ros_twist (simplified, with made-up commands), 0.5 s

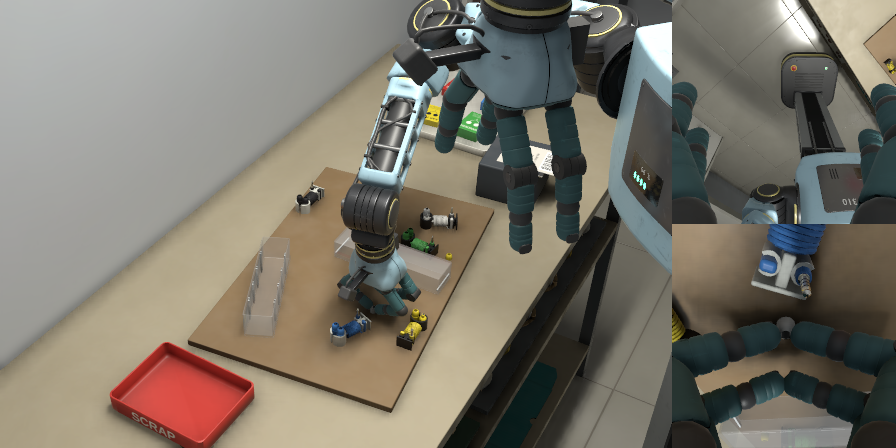R 348 -316 18, -14 -10 -99, 59 -80 0, 5, tips 18 -9 109, 19 12 109, -19 7 108, -19 -7 108. L 463 197 634, 0 0 -100, 0 -100 0, 112, tips 19 66 131, 19 -66 131, -19 -66 131, -19 66 131. Base. Camera 766 705 1040, -25 -75 -61, -95 32 0

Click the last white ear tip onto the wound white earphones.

right_twist: {linear: {x: -0.094, y: -0.110, z: 0.053}, angular: {x: 0.01, y: -0.01, z: 0.20}}
right_gripper: {position: 0.002}
right_thumb: {thumb_x: 0.000, thumb_y: 0.000, thumb_z: 0.000}
right_index: {index_x: 0.000, index_y: 0.000, index_z: 0.000}
right_middle: {middle_x: 0.000, middle_y: 0.000, middle_z: 0.000}
right_ring: {ring_x: 0.000, ring_y: 0.000, ring_z: 0.000}
left_twist: {linear: {x: 0.000, y: 0.000, z: 0.000}, angular: {x: 0.00, y: 0.00, z: 0.00}}
left_gripper: {position: 0.112}
left_thumb: {thumb_x: 0.000, thumb_y: 0.000, thumb_z: 0.000}
left_index: {index_x: 0.000, index_y: 0.000, index_z: 0.000}
left_middle: {middle_x: 0.000, middle_y: 0.000, middle_z: 0.000}
left_ring: {ring_x: 0.000, ring_y: 0.000, ring_z: 0.000}
cmd_vel: {linear: {x: 0.000, y: 0.000}, angular: {z: 0.000}}
